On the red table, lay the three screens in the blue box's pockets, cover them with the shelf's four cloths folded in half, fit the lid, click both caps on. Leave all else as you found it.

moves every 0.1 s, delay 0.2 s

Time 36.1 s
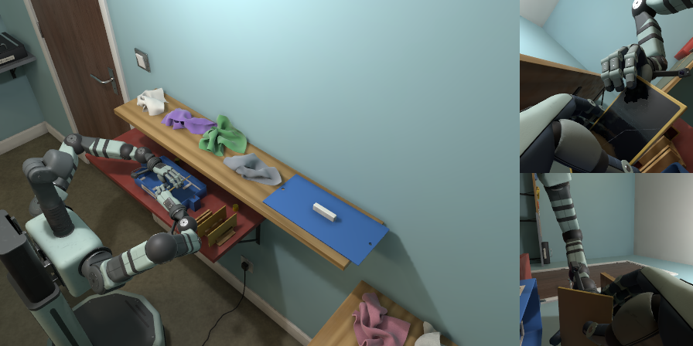C543 R413792526479543588432429519027t513519604i518559605m503559605r490559602e432750431 L418798540553570452444571543066t512500606i517421606m503422605r489422602e310779584

R507493481496501498500 L497501506502500502500
R509496483494502496500 L496502511504500503500
R511500486492502495500e479481507 L495504515505500503500
R512502489490503494500e475473526 L493506519505501504500
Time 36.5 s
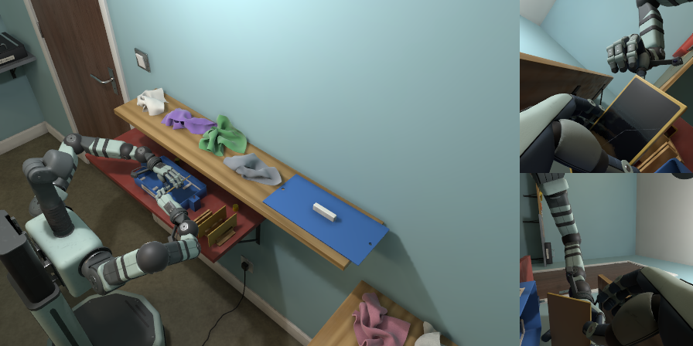C543 R416788517481546587431431522027t513519604i518559605m503559605r490559602e427748422 L417798542552572453443570544066t512500606i517421606m503422606r489422602e310778584

R513503492489504493500e475475530 L492507522506501505500
R513504492489504492500e478481526 L492506522507501506500
R513505490488503492500e481486522 L492506520506501506500
R513504490488503493500e483489520 L492506519506501506500
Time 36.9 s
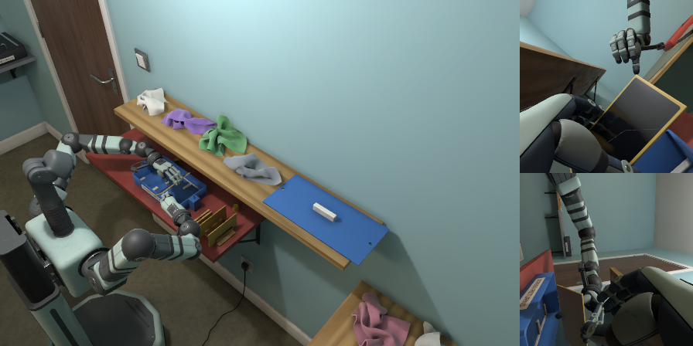C543 R422790512490559580427441534027t513519604i518559605m503559605r490559602e417739428 L415801550547578459440562550066t512500606i517421606m503422606r489422602e308776583

R514505492489504493500e486492517 L491507520507501505500
R514506493489504493500e488494514 L490507520506500505500
R514507493488504493500 L488507519506500506500
R514508494488504492500 L486507518506500506500
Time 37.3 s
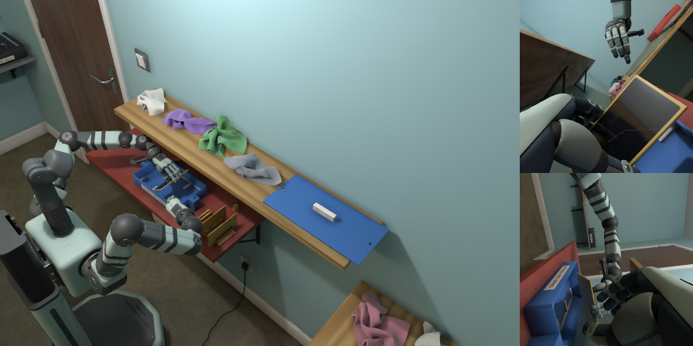C543 R428793508501573568423457547027t513519604i518559605m503559605r490559602e409733436 L411805559539585466436552556066t512500606i517421606m503422606r489422602e307773582

R515508494488504492500 L486506518505500505500
R514509495488503493500 L485507519505500505500
R514509496489503493500 L485507518505500506500
R514509495489504493500 L486507517505500506500
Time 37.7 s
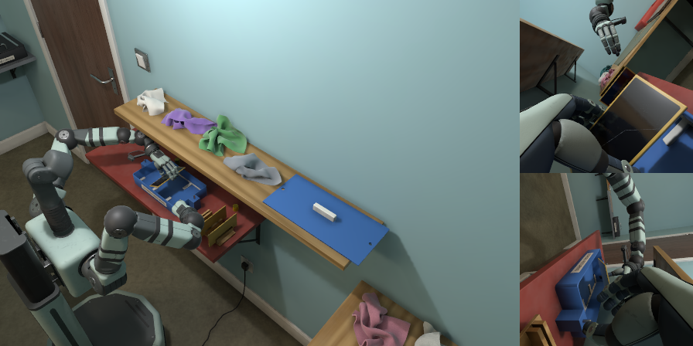C543 R435797505514583554422476558027t513519604i518559605m503559605r490559602e404731442 L405808568532591473432542560066t512500606i517421606m503422606r489422602e305770581

R512507495490504494500 L487506514505500505500t500488501i500510501r501504501
R509505496492503495500 L489505511504500504500
R507504497495502496500 L492503508
R504503498497501497500 L496501505501500501500t501485501i500511501m500503500
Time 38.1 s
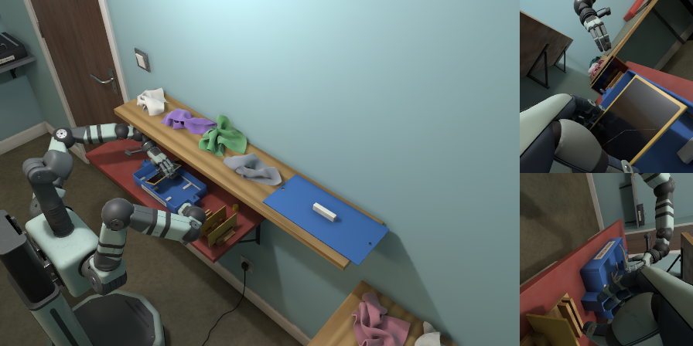C543 R442801503524589538424493564027t513519604i518559605m503559605r490559602e400731448 L399812576524595479429532563066t512500606i517421606m503422606r489422602e304767580

R502501499 L498501502501500501500
R500500499499500500500
hold
hold
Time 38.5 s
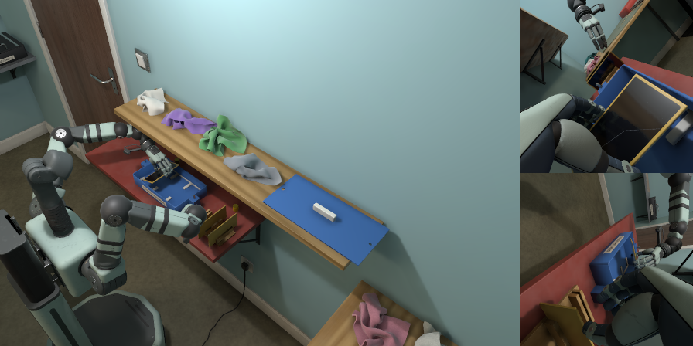C543 R444802502529590533425500566027t513519604i518559605m503559605r490559602e399730451 L397813579522596481428529563066t512501605i518421606m503423606r490422602e303766579

hold
L499499499
L498500500501500501500
L497502501502500502500
L497503502503501503500
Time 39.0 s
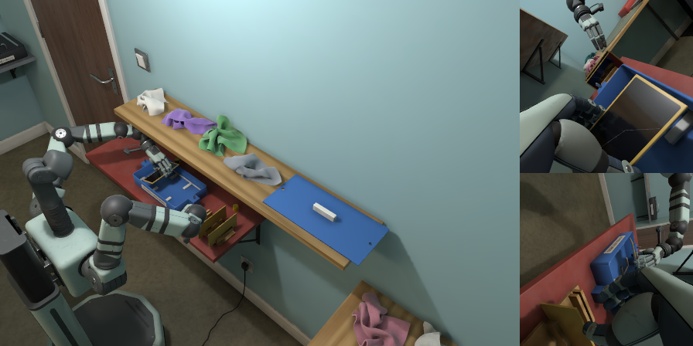C543 R444802502529590532425500566027t513519604i518559605m503559605r490559602e399731451 L397813579521596482428528563066t513501605i518421606m503424606r490422602e303766579

L495506504504501505500
L493508506504501507500
L492509507505502507500
L493510507506502507500
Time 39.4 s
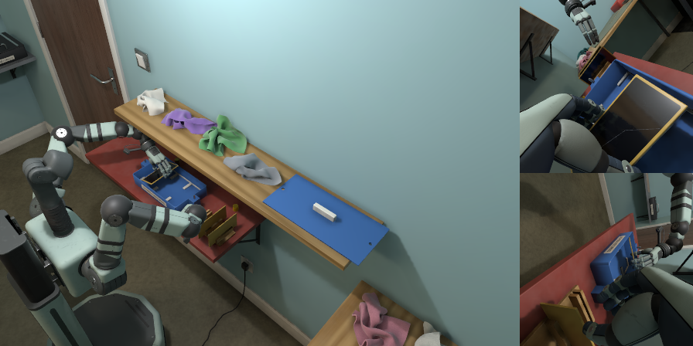C543 R444802502529590532425500566027t513519604i518559605m503559605r490559602e399731451 L395815580515598486427520565066t513501605i518421606m503424606r490422602e305764578

L493510506505501507500
L493510505505500506500
L494509505505500505500
L494509504504500505500
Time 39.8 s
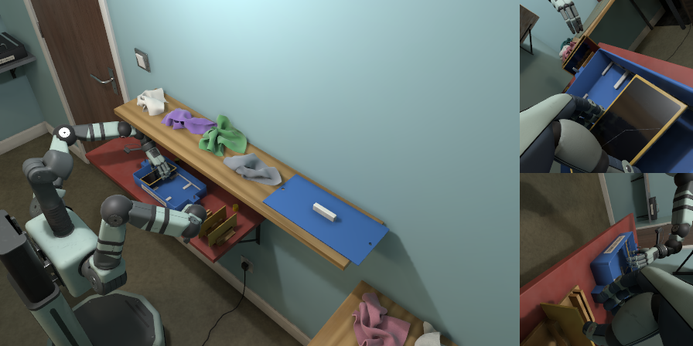C543 R444802502529590532425500566027t513519604i518559605m503559605r490559602e399731451 L391820584504600493427508568066t513501605i518421606m503424606r490422602e308761576

L495508503503500504500
L496508502503500503500
L497506501
L498504500
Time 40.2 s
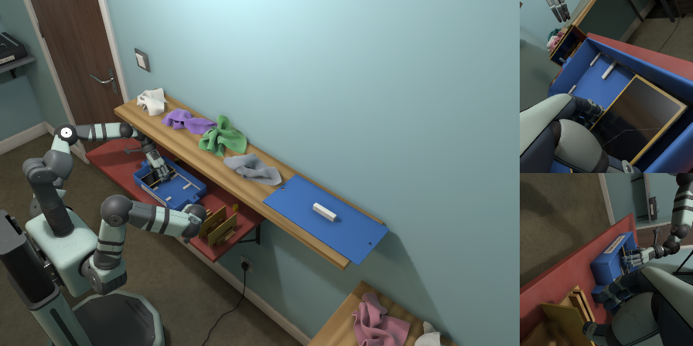C543 R444802502529590532425500566027t513519604i518559605m503559605r490559602e399731451 L389824586498600499427499568066t513501605i518421606m503424606r490422602e311759574

hold
hold
hold
L500500499
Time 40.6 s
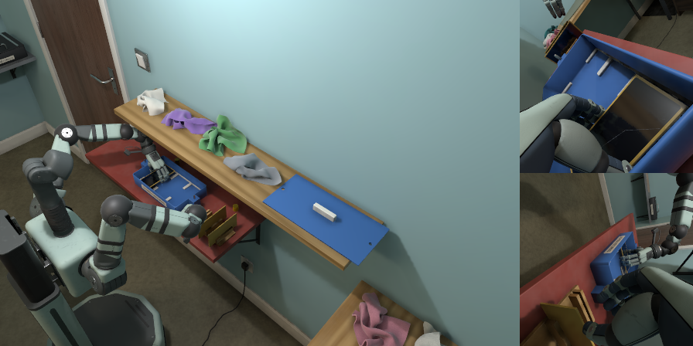C543 R444802502529590532425500566027t513519604i518559605m503559605r490559602e399731451 L388826586497600500427498568066t513501605i518421606m503424606r490422602e311759574

L500501500
L499502500
L499502499
L499502499
L499503499
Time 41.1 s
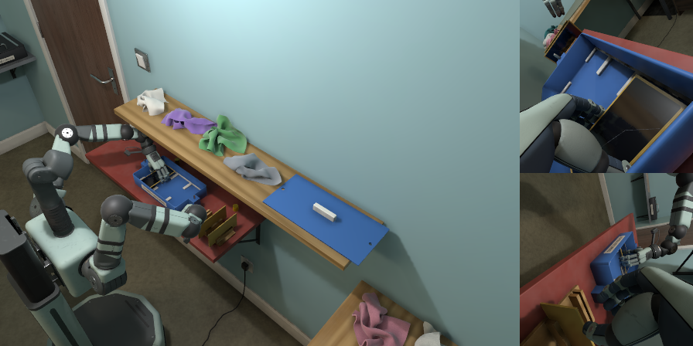C543 R444802502529590532425500566027t513519604i518559605m503559605r490559602e399731451 L388827587497600500427498568066t513501605i518421606m503424605r490422602e311759574

L499499499t500485500i499512500m501500500r499503500
hold
hold
hold
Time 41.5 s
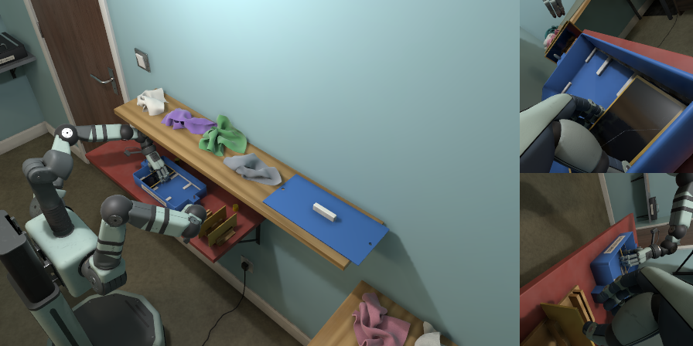C543 R444802502529590532425500566027t513519604i518559605m503559605r490559602e399731451 L388827586497600499427498568065t513501605i517422606m504424605r490423602e311759574

Lt500484501i500510501m500501500r500503500
hold
Lt500491501i500506501r500502500
Lt500499500i500502500m500501500r500501500
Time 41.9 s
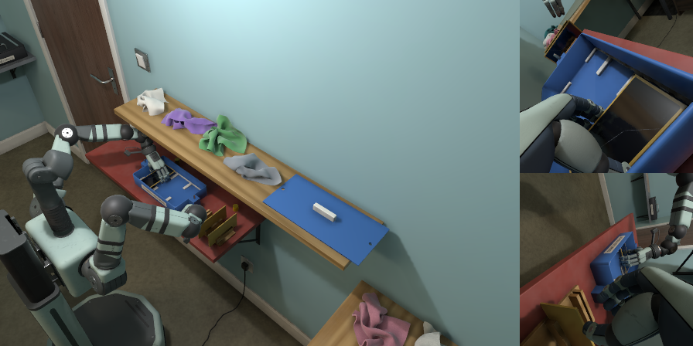C543 R444802502529590532425500566027t513519604i518559605m503559605r490559602e399731451 L388827586497600499427498568065t512500605i517422606m504424605r489423602e311759574

Lt500501500i500501500m500499500r500499500
Li499500500
L499499500t500500501i500499500m500498500r500498500
Lt500500501i500499500m500498500r500498500
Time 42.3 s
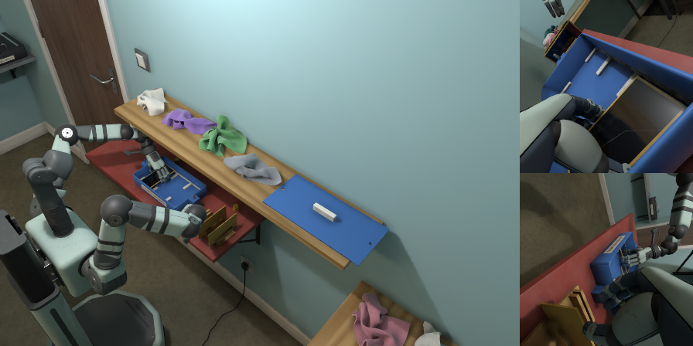C543 R444802502529590532425500566027t513519604i518559605m503559605r490559602e399731451 L388827586497600500427498568068t512503605i517421605m504424605r489423602e311759574

Lt500503500i500497500m500495500r500496500
Li500496500r500496500
Lt500501500i500497500
Li501499500m500496500r500497500
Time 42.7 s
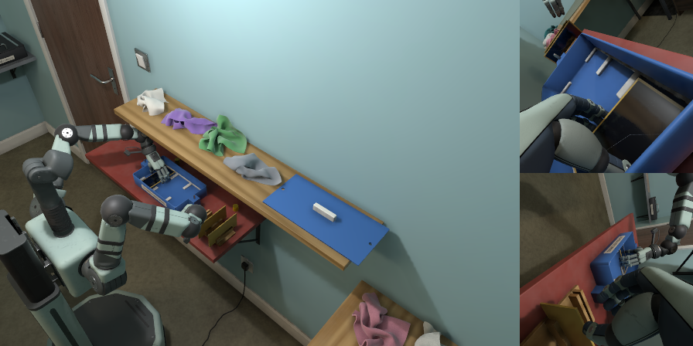C543 R444802502529590532425500566027t513519604i518559605m503559605r490559602e399731451 L388827587497600500427498568073t512505605i517418605m504420605r489419602e311759574

hold
hold
Lt500501500i500499500
Lr501499500
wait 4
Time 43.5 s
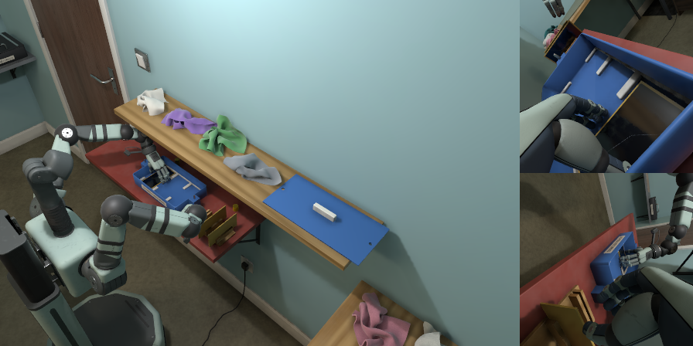C543 R444802502529590532425500566027t513519604i518559605m503559605r490559602e399731451 L388827587497600500427498568077t512505605i517415605m504415605r490415602e311759574

hold
L500498499
R500501500 L500496499
R501503500 L500493498m499500500
R502504501 L501489497500500499500
R503504501 L502486496498500498500
R502505501 L503485494496499495500
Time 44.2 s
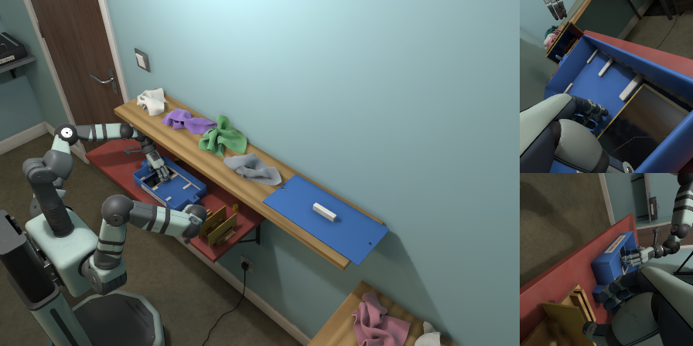C543 R445803503529590532425500566027t513519604i518559605m503559605r490559602e400731451 L389825586497600500427498568078t512506605i517415605m504416605r490415602e311759574

R502505502 L504486492495499493500
R501505502 L505486490493499491500
R501505501 L507487488491499489500
R501505501 L507486487490499488500
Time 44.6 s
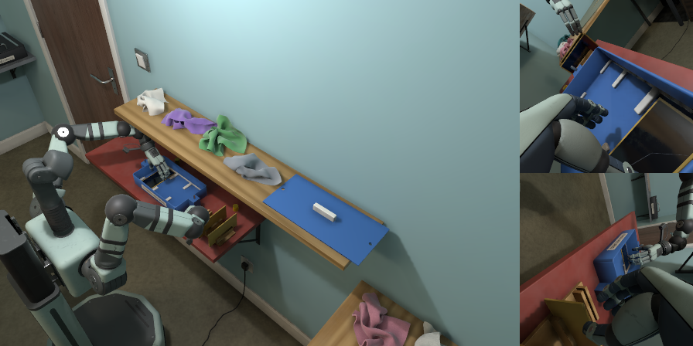C543 R446806504529590532425500566027t513519604i518559605m503559605r490559602e402732452 L391818583505600494426508567078t512506605i517415605m503416605r490415602e308759575

R501505501 L506484486490499488500
R501505501 L506483484491499489500
R501506501 L506482482491499489500
R502506502 L505480480490500489500
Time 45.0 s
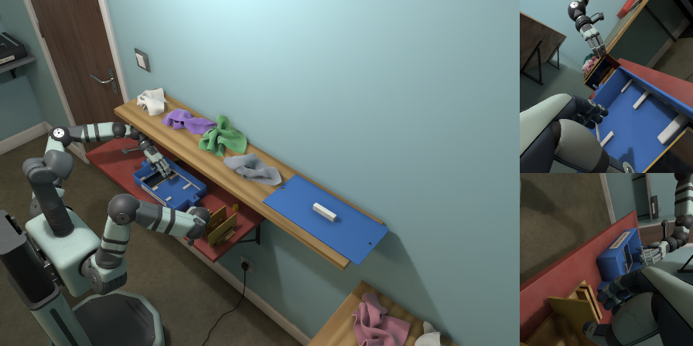C543 R447808504529590532425500566027t513519604i518559605m503559605r490559602e403732454 L395812577523595480429530563078t512506605i517415605m503416605r490415602e301765579

R502507502 L505480479490500489500
R502507502 L506479479490500489500
R501506501 L507479479491500490500
R501505501 L508479479493500492500
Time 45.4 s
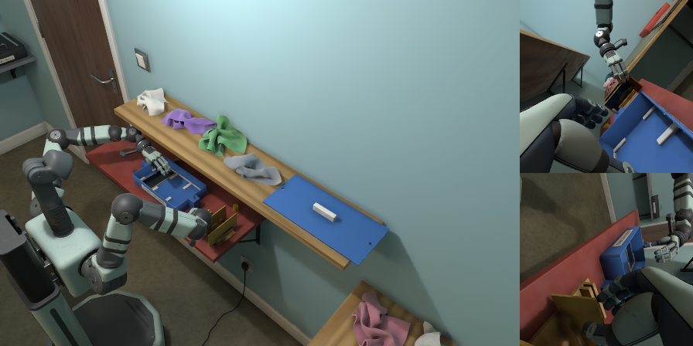C543 R448811506529590532425500566027t513519604i518559605m503559605r490559602e405733455 L398804568538587467435550557078t512506605i517415605m503416605r490415602e296771581

R501505500 L509478478494501493500
R501504500 L510478479495501495500
R501504500 L510478480496500496500
R501503501 L509479480497500496500
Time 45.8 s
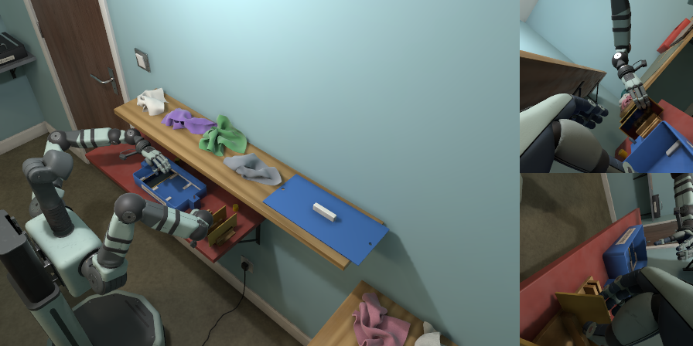C543 R449814506529590532425500566027t513519604i518559605m503559605r490559602e407734457 L403794559547578458442563551078t512506605i517415605m503416605r490415602e296774583

R500503501 L508480482497500497500
R500502500 L506485486498500498500
R500501499 L505489490499500498500
L502494494
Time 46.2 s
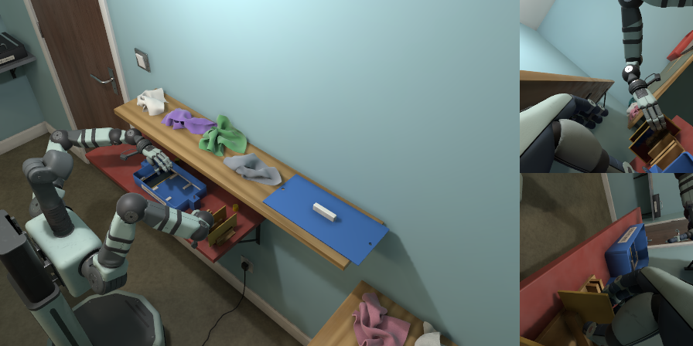C543 R449815507529590533425500566027t513519604i518559605m503559605r490559602e408735457 L407785551551573455445568548078t512506605i517415605m503416605r490415602e299773582

R499500500 L500497497
R499500500 L500498498500500499500
L500499499e502505502
hold
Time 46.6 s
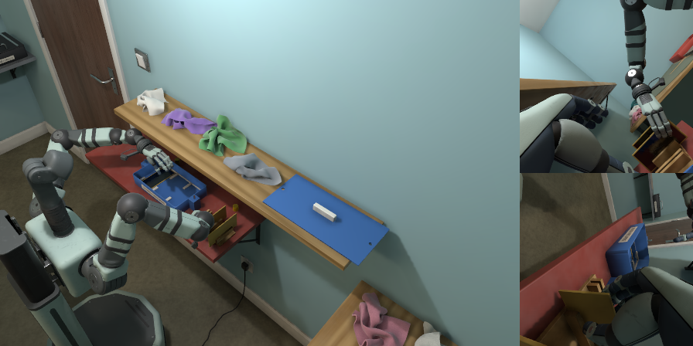C543 R449816507529590533425500566027t513519604i518559605m503559605r490559602e408735458 L408783549552572454446569548078t512506605i517415605m503416605r490415602e300772582

hold
R499499499501501499500t500501501i500498500m500498500r500498500 Lt500502500i500498500m500498500r500498500
Rt500504501i500495500m500495500r500495500 L498499499499500500500t500505499i500495499m500495500r500495500
Rm500495500r500495500
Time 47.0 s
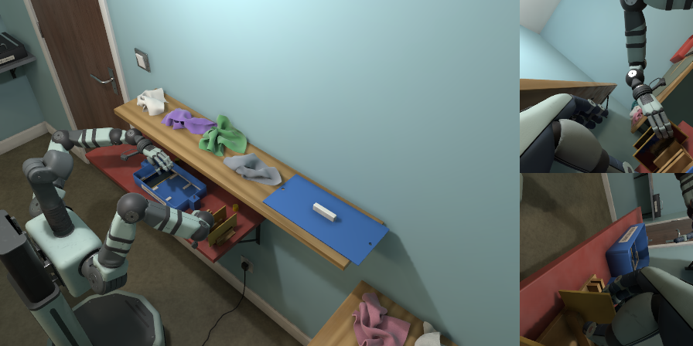C543 R449816507529590533425500566027t513519604i518559605m503559605r490559602e408735458 L408783549552572454446569548078t512506605i517415605m503415605r490415603e301773582

R500500499t500506500i500495500m500495500r500495500
Rt500506500i500495500m500495500r500495500
Rt500506500i500495500m500495500r500495500
Rt500506500i500495500m500495500r500494500
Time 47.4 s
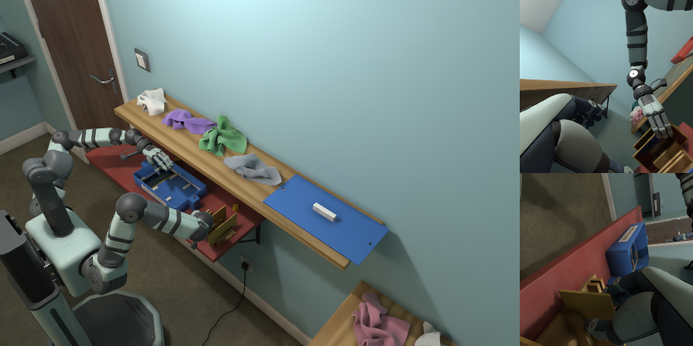C543 R449816507530590533425500566016t513524605i518553605m503553605r490553602e408735458 L408783549552572453446570547081t512510603i517412605m503411605r490410602e300773582

Rt500506500i500495500m500495500r500494500
Rt500506500i500495500m500494500r500494500
Rt500506500i500494500m500494500r500495500
Rt500505498i500497499m500499499r500495500
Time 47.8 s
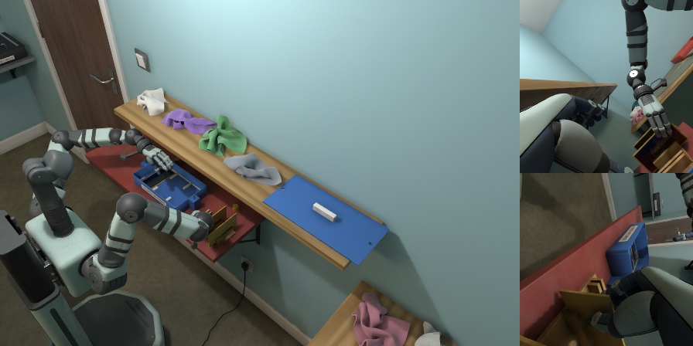C543 R449816507530590533425500566003t513531605i518547606m503547606r490546603e408735458 L408783549552572453446570547081t512510603i517412605m503411605r490410602e300773582

Rt501513495i500494497m501498498r500497499
Rt502521490i499490494m501496496r500496498
Rt503523489i499490494m500495497r501495498
Rt502523490i499488495m500494498
